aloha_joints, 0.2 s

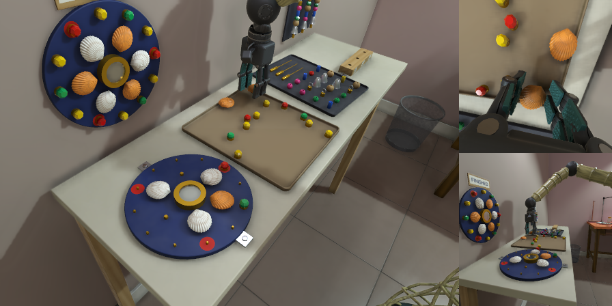R joints 123 33 22 89 -51 -49 -42, 819 -369 47, 1 1 -100, 91 -41 0, 46. Torso joints 626. Base. Camera 630 418 523, 21 -70 -69, -93 -35 6
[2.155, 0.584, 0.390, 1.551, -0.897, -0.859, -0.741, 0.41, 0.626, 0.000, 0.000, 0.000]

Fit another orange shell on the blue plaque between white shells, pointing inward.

[2.163, 0.551, 0.423, 1.543, -0.883, -0.890, -0.773, 0.32, 0.625, 0.000, 0.000, 0.000]
